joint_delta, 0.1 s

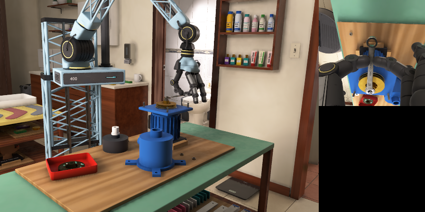R joints -24 33 10 105 -8 46 24, 598 337 1015, -4 -3 -100, 96 26 -5, 4, tips 0 -16 158, 30 95 177, 0 12 160, -30 95 176. Torso joints 565. Base. Camera 1687 -441 1240, -84 50 -21, 51 86 2

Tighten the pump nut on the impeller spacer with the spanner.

R499500500500499500501496t500507496i500500499m500491495r500501500 B500500500
